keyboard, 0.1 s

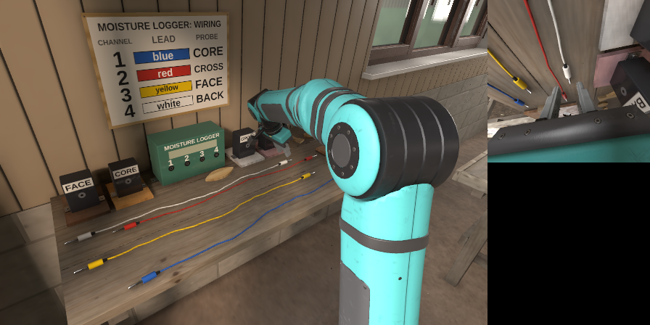R 158 480 894, 40 87 30, -59 0 81, 31. Camera 540, 1 51 86, 100 -2 0

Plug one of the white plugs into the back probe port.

> f4 e1
